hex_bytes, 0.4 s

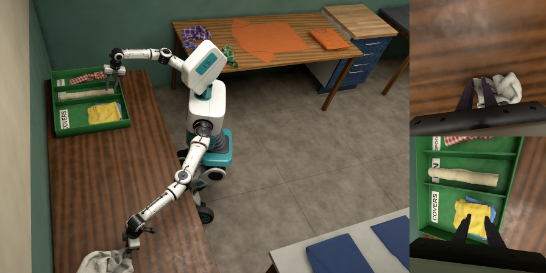R -437 1436 1625, -22 97 -12, 91 25 33, 40. L -177 1583 634, -17 98 -5, 27 0 -96, 22. Base. Camera 1606, 9 74 66, 99 -12 0

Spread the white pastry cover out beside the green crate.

800800800800800800B0B808807871800800800D76800800800
